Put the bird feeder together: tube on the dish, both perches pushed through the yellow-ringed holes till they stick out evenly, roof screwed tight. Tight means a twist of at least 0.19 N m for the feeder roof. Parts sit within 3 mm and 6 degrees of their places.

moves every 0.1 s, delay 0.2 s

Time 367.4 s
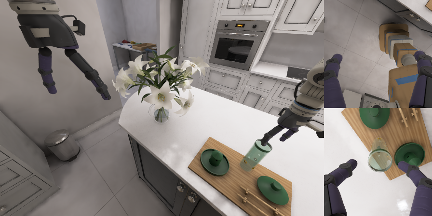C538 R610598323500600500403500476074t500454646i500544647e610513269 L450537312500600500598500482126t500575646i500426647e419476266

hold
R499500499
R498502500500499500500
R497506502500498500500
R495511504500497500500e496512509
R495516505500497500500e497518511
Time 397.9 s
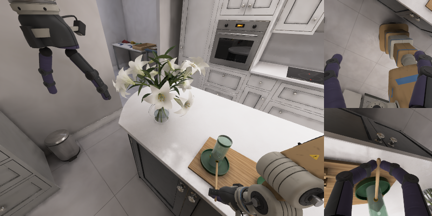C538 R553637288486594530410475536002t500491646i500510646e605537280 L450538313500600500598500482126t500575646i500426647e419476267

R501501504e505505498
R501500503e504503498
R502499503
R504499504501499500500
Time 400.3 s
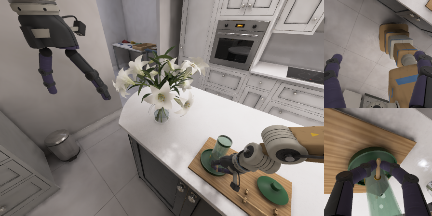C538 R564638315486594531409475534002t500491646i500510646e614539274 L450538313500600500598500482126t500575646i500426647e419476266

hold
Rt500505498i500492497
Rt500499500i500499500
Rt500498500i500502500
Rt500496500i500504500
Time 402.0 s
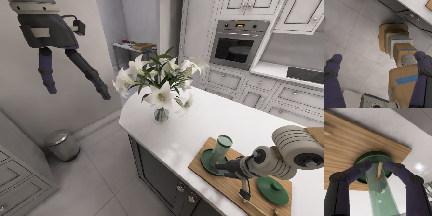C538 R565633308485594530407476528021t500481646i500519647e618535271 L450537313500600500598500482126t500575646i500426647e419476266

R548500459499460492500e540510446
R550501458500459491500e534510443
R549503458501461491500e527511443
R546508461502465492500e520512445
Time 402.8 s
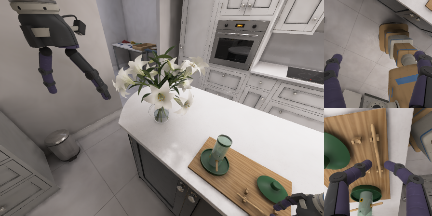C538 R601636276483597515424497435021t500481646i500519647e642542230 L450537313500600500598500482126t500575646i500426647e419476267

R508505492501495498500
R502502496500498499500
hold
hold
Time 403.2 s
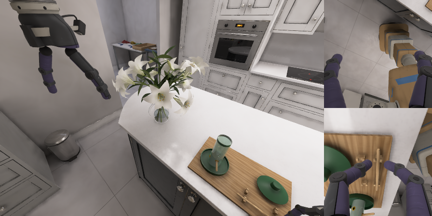C538 R607640271484598514433500426021t500481646i500519647e643545220 L450537313500600500598500482126t500575646i500426647e419476267

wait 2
R498498500
hold
R498498500
hold
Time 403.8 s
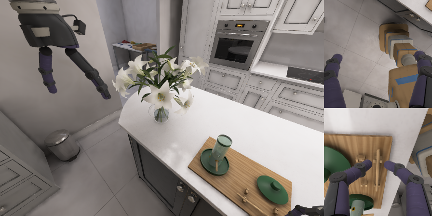C538 R607640271484598514433500425021t500481646i500519647e643545221 L450537313500600500598500482126t500575646i500426647e419476267

hold
hold
R499500499
R499503499
R499507499
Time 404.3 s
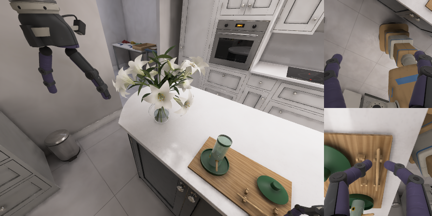C538 R607640271484598514433500425021t500481646i500519647e643545221 L450537313500600500598500482126t500575646i500426647e419476267

R499511499
R498513498
R499512498
R499508499
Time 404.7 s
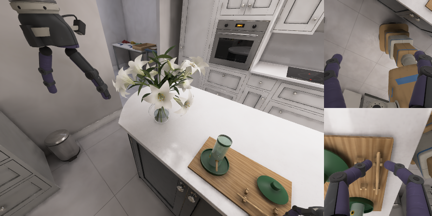C538 R607644271484598514433500425021t500481646i500519647e643546222 L450537313500600500598500482126t500575646i500426647e419476267

R499505499
Re500503499
hold
hold
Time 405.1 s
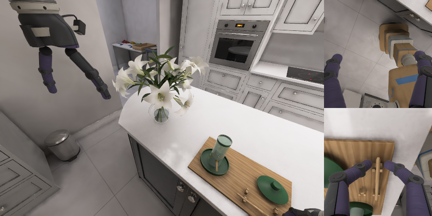C538 R607648271484598514433500425021t500481646i500519647e643547224 L450537313500600500598500482126t500575646i500426647e419476267

hold
Rt500506500i500495500
hold
Rt500506500i500495500
Rt500506500i500495500
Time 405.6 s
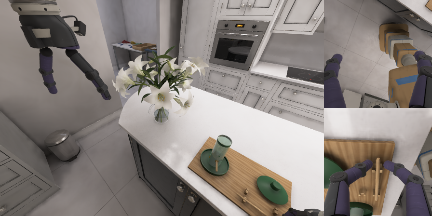C538 R607648271484598514433500425019t500482646i500518647e643548223 L450538313500600500598500482126t500575646i500426647e419476267

Rt500506500i500495500
Rt500506500i500495500
Rt500500499i500498500
Rt500505497i500493497
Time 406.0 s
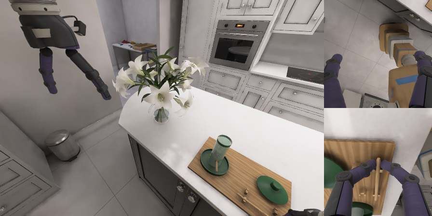C538 R607648271484598514433500426005t500490647i500512647e643548223 L450537313500600500598500482126t500575646i500426647e418476267

Rt500509495i500487494
Rt500513494i500484492
hold
R498495499
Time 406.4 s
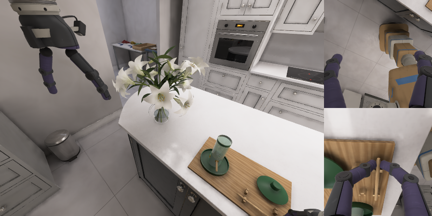C538 R607648271484598514433500426003t500490646i500510647e643548223 L450537313500600500598500482126t500575646i500426647e418476267

R499490500
R500481505500498500500
R502474512500496500500
R506469524500493500500
R509468535500491500500
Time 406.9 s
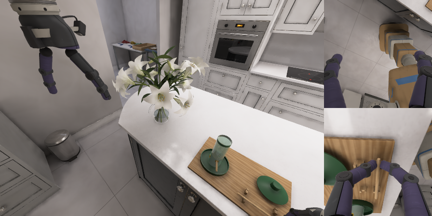C538 R607644271484598514434500425002t500491646i500510646e643547223 L450537313500600500598500482126t500575646i500426647e418476267

R511473545500488500500
R511481550500487501500
R511493552501487501500
R510503552501488500500
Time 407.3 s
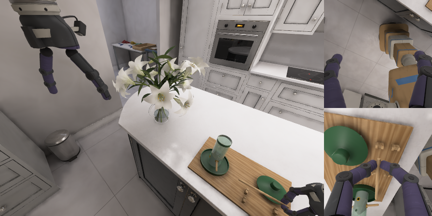C538 R610634282482598513442500419002t500491646i500510646e642543231 L450538313500600500598500482126t500575646i500426647e419476267

R507512546501490500500
R503518537501493499500
R500520525501495499500
R498519514
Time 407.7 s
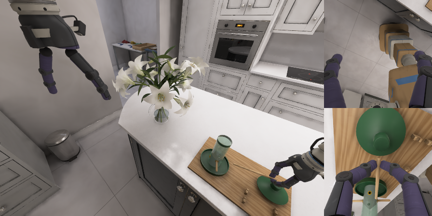C538 R615633306478597509459499409002t500491646i500510646e635543250 L450537313500600500598500482126t500575646i500426647e418476267

R497514505501499499500
R497508501
R498503500
hold
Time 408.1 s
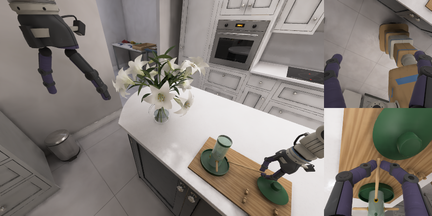C538 R615641313478597508464499407002t500491646i500510646e629547259 L450537312500600500598500482126t500575646i500426647e418476266

hold
hold
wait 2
R499498498
hold
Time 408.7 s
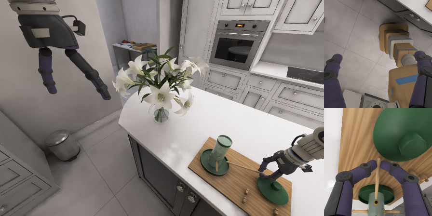C538 R615643314479597508464500407002t500491646i500510646e629548259 L450537313500600500598500482126t500575646i500426647e418476266

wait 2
R497497499
R495495500e497495503
R493494501
R492494502
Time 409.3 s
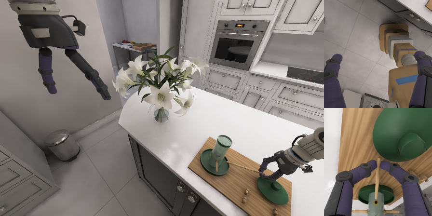C538 R615642314479597508464500407002t500491646i500510646e629548259 L450537313500600500598500482126t500575646i500426647e418476266

R492496502
R492498501
R493500501
R494500501
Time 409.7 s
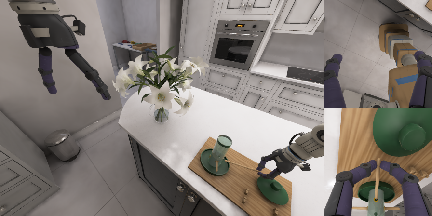C538 R612641315479597508464500407002t500491646i500510646e629546260 L450537313500600500598500482126t500575646i500426647e419476266

R494500501
R494500500
R494500501
R494499502501499501500
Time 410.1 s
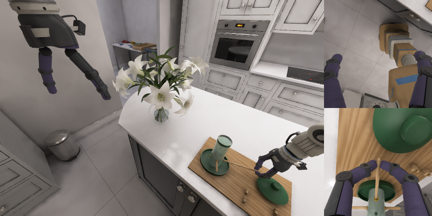C538 R610641315479597508464500407002t500491646i500510646e628546261 L450537313500600500598500482126t500575646i500426647e419476266

R494499503501498501500
R495499502
hold
hold
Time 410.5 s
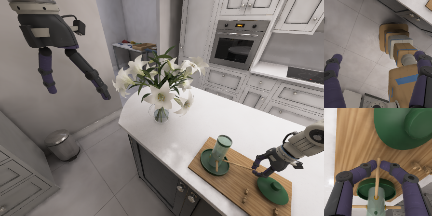C538 R608642317478597509465500406002t500491646i500510646e627547262 L450537313500600500598500482126t500575646i500426647e419476266

R499498499
hold
R498498499
R496498500
R492498502
R486499504
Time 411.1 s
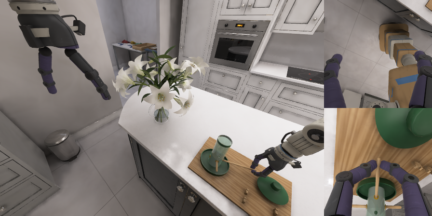C538 R607642317478597509465500406002t500491646i500510646e627547262 L450537313500600500598500482126t500575646i500426647e418476266

R480499506
R474498508
R471498509
R470498510
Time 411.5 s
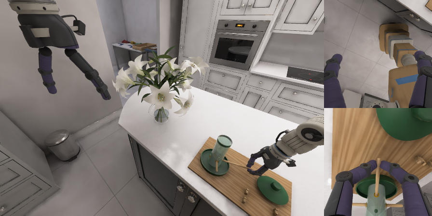C538 R602642319478597509465500406002t500491646i500510646e625547265 L450537313500600500598500482126t500575646i500426647e418476266

R471498509500500501500
R475498508
R480499506t500511495i500484492
R487498504
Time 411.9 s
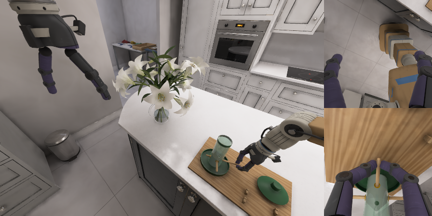C538 R591642323477597508465500406002t500491646i500510646e619548270 L450537313500600500598500482126t500575646i500426647e419476266

R492498502
hold
hold
hold
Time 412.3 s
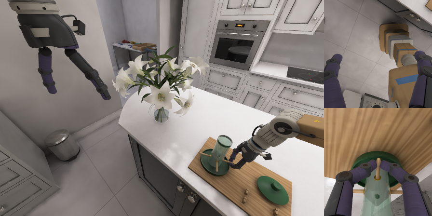C538 R585642325477597508465500406002t500491646i500510646e616549273 L450537312500600500598500482126t500575646i500426647e419476266

hold
Rt500508497i500488495 L504503497499497499500t500495500i500506500
Rt500503499i500496498 L511508495498494497500t500488500i500512500e495503505
Rt500499500i500501500 L523516491497488495500t500488500i500512500
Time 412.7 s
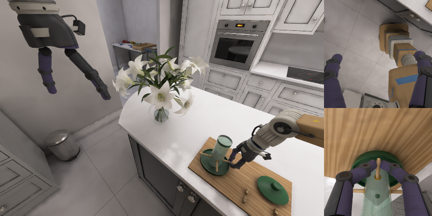C538 R585642326477597508465500406002t500491646i500510646e616549273 L450537312500600500598500482126t500574646i500426647e419476266

Rt500497500i500503500 L533522487496483492500t500490500i500511500
Rt500495500i500504500 L542529484494478489500t500493500i500511500
Rt500482500i500517500 L547533483493475488500t500495500i500511500
Rt500481500i500517500 L551536483493473487500t500495500i500511500
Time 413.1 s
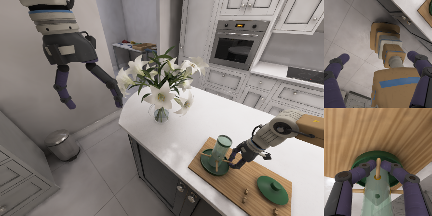C538 R585642326477597509465500406006t500489646i500512646e616549273 L459544310506600496600494497106t500561646i500439647e414480272

L553535485493472486500t500494500i500504500
R502496497t500494499 L554534487492471485500t500493500i500504500
R505493496t500499500 L555533490492471485500t500499500i500504500
R511488494500499499500 L555533493492471485500t500493500i500519498
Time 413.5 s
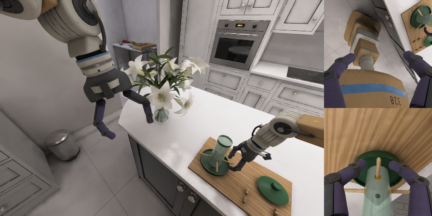C538 R585642326477597508465500406040t500471646i500527646e616549272 L480558304524597493592480534087t500554646i500451647e409492288

R516483492500496499500 L555534496492470485500t500498500i500501500
R520481489500490499500 L554534499491468485500t500497500
R521482486499483497500 L554534502491467484500e533530523
R521486483499475495500 L553536506491466483500e539532520
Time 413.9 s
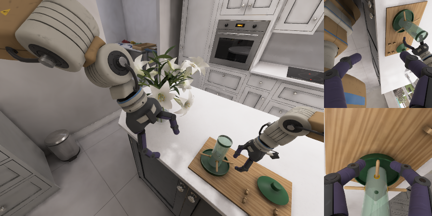C538 R589638324478597508467500405044t500469646i500530646e619546270 L503573302544590497565471571069t500548646i500462646e417504301

R521489482499468494500 L552537509492464483500i500498500e543537519
R521492482500464494500 L549538512491463483500e545543516
R520495481501464494500 L545540515491463483500e546546510
R520497480501464494500 L540541517491462482500
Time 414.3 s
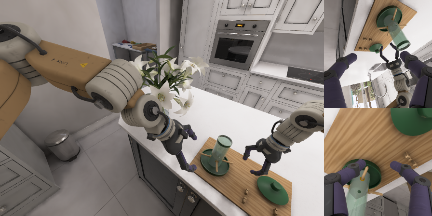C538 R599632317482598500507501400044t500470646i500530646e621540268 L529589305562577514511474596078t500548647i500454647e432516309

R520498479502463494500 L537543518492462482500
R520498480503463494500e510498489 L532539518494468483500
R521498479504464495500e514501484 L529534518496475485500
R522498478503466496500e515499481 L525527516500484488500
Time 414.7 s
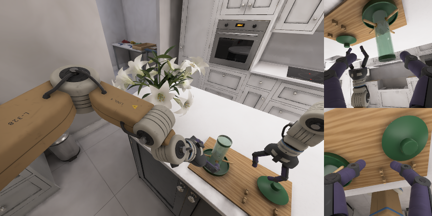C538 R608631309492600496556501417044t500470646i500530646e623535265 L546606314566565538457491590078t500548647i500453647e451536312

R520498480503472496500e514500481 L519519513503492491500
R515498484502480497500e511504485 L512512510503497494500
R509498489502487498500e507504490 L506506507503499496500
R504499495501494499500e503503496 L501502503
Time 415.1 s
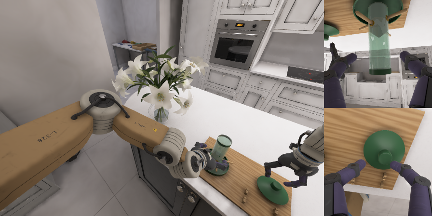C538 R617631302498600499584501446044t500470646i500530646e629534257 L555616320566557550440500580078t500548647i500453647e460550309

hold
R499498499
R498498499500500500500 L499498499
hold
hold
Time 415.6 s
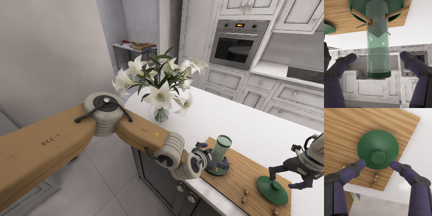C538 R620632300500600500590500457044t500470646i500530646e632536253 L557618322567553552439500579078t500548647i500453647e462552308

hold
L498498498
hold
L498498498
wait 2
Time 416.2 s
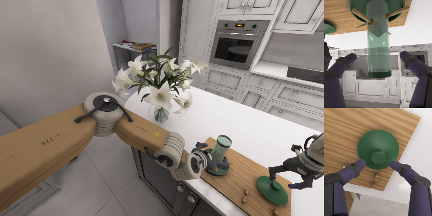C538 R620632300500600500590500457044t500470646i500530646e632536253 L557618322567553552439500579078t500548647i500453647e462552308

R499501499
R499504499
R499508499
R499512498
R499515499
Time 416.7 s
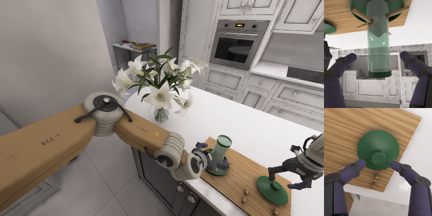C538 R620633300500600500590500457044t500470646i500530646e632536254 L557618322567553552439500579078t500548647i500453647e462552308

R499514499
R499511499
R499506498
hold
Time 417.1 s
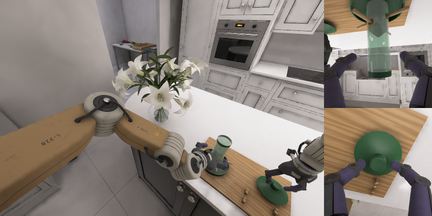C538 R620640300500600500590500457044t500470646i500530646e631540255 L557618322567553552439500579078t500548647i500453647e462552308

hold
hold
Rt500513500i500489500
R499499499
Rt500508499i500488500
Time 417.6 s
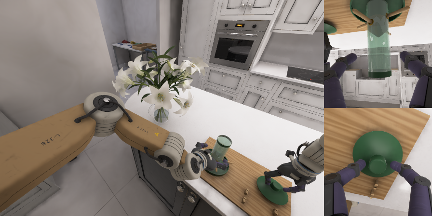C538 R620641300500600500590500457044t500470646i500530646e631541255 L557618322567553552439500579078t500548647i500453647e462552308

Rt500502499i500499500
Rt500512495i500485494
Rt500522491i500471487
Rt500529486i500462479
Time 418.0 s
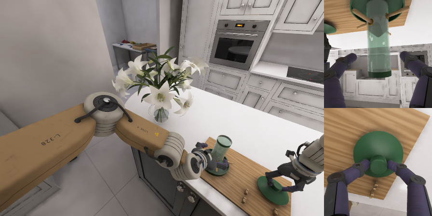C538 R620641300500600500590500457028t500478646i500523647e631541255 L557618322567553552439500579078t500548647i500453647e462552308

hold
R498495499i500461480
R498491499i500461479
R497482500500499500500
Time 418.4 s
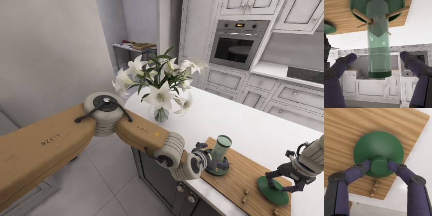C538 R620641300500600500590500457024t500481645i500522646e631541255 L557618322567553552439500579078t500548647i500453647e462552308

R495472502500496500500
R489462505500491500500
R482454509500486500500
R475449513499480500500
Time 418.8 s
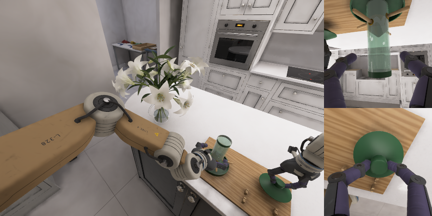C538 R619635300500600500591500459024t500481645i500522646e631538254 L557618322567553552439500579078t500548647i500453647e462552308

R469447517499475500500
R466448519499472500500e474465520
R464449520500470500500e468460520
R463452521500469500500e464463520
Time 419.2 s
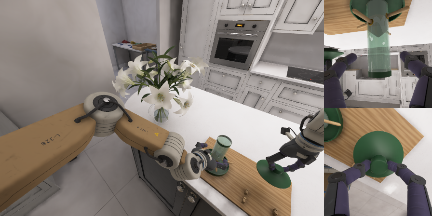C538 R609613306500600500599500489024t500481645i500522646e627527258 L557618322567553552439500579078t500548647i500453647e462552308

R462459521499469500500e460467519
R462469521499470500500e458475520
R461479522500472500500 L499498499
R460489523500473500500
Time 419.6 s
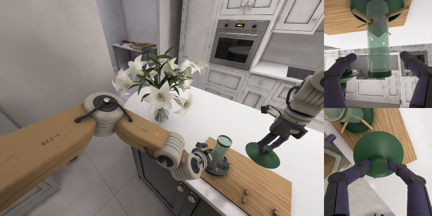C538 R596597314500600500596500527024t500481645i500522646e614512265 L557618322567553552439500579078t500548647i500453647e462552308

R460495523500474500500
R462498521501476500500e457495517
R466500518501479500500e457491511
R473499514501483500500e462492507
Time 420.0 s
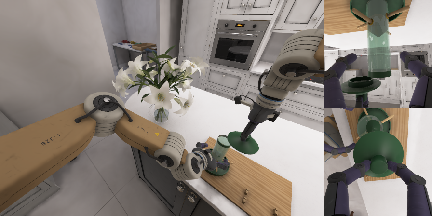C538 R578591325500600499575500566024t500481645i500522646e597507273 L557618322567553552439500579078t500548647i500453647e462552307

R482498508500489500500e474496504
R490498504501494501500e486499503
hold
hold
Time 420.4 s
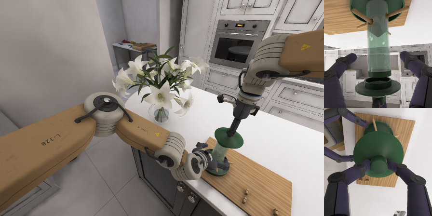C538 R570592330501600499560500580024t500481645i500522646e583504276 L557618322567553552439500579078t500548647i500453647e463552307

R500499498500500500500
hold
hold
R498499499 L500500500
